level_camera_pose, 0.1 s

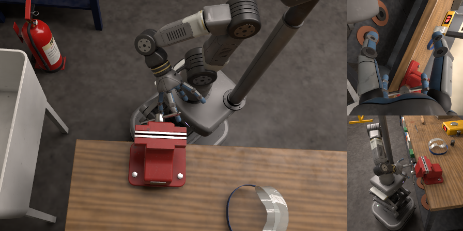R 123 923 369, 50 57 -66, -26 -62 -74, 126, tips 0 -73 123, 72 0 123, 0 68 125, -72 0 123. Camera 1854, 10 93 35, 99 -10 0
R531731342550557434474438426126t500500500i500500500m500500500r500500500

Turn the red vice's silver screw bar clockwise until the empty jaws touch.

R526727341547555431472435429126m500508497
